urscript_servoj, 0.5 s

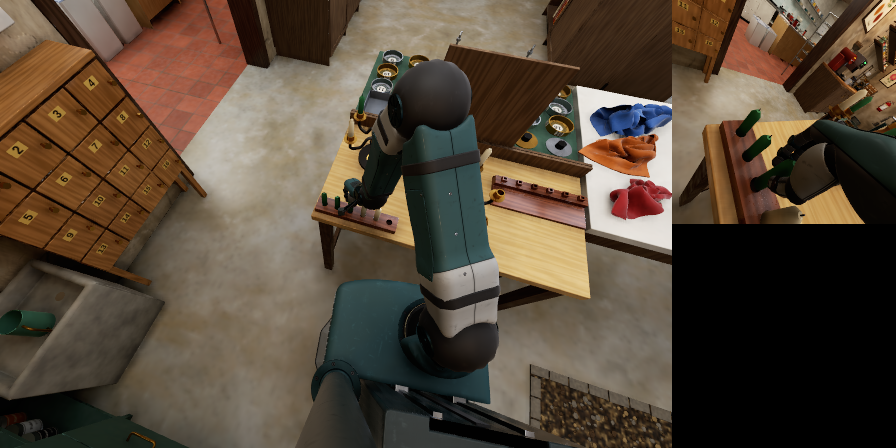R joints -25 46 127 -29 0, 471 213 94, -1 0 -100, 90 43 -1, 12, tips 15 34 124, 24 60 125, 6 61 125. Torso joints 736. Base. Camera 1 184 886, 43 7 -90, 17 -98 0
servoj([-0.4449, 0.7950, 2.2213, -0.5143, 0.0041])
rq_move(224)
set_thumb([0.015, 0.034, 0.124])
set_index([0.024, 0.060, 0.125])
set_middle([0.006, 0.061, 0.125])
set_torso([0.736])
set_base([0.000, 0.000, 0.0000])

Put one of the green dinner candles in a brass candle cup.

servoj([-0.3658, 0.4508, 2.3563, -0.3025, 0.0075])
rq_move(255)
set_thumb([0.017, 0.049, 0.118])
set_index([0.022, 0.051, 0.122])
set_middle([0.006, 0.055, 0.122])
set_base([0.000, 0.000, 0.0002])
